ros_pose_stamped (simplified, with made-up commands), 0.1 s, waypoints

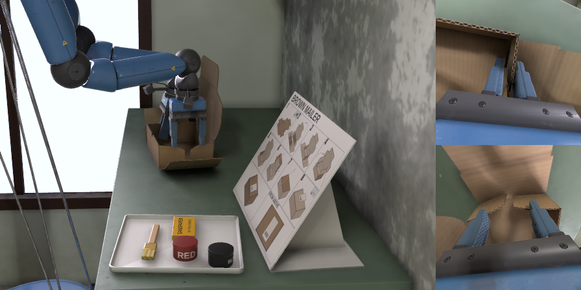R 494 -98 83, 2 0 -100, -100 -1 -2, 69. L 460 138 36, -28 -1 -96, 0 100 -1, 20. Base. Camera 160 -1714 593, 24 92 -30, 97 -25 2
right_pose: {position: {x: 0.4936, y: -0.0983, z: 0.0828}, orientation: {x: -0.710, y: 0.705, z: -0.006, w: 0.005}}
right_gripper: {position: 0.0686}
left_pose: {position: {x: 0.4604, y: 0.1383, z: 0.0364}, orientation: {x: -0.001, y: -0.990, z: 0.004, w: 0.142}}
left_gripper: {position: 0.0205}
base: {forward: 0.0000, left: 0.0000, turn_left: 0.000}

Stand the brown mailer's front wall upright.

right_pose: {position: {x: 0.4910, y: -0.0997, z: 0.0690}, orientation: {x: -0.710, y: 0.705, z: -0.002, w: 0.001}}
right_gripper: {position: 0.0700}
left_pose: {position: {x: 0.4623, y: 0.1378, z: 0.0384}, orientation: {x: -0.001, y: -0.990, z: 0.003, w: 0.142}}
base: {forward: -0.0002, left: 0.0007, turn_left: 0.000}
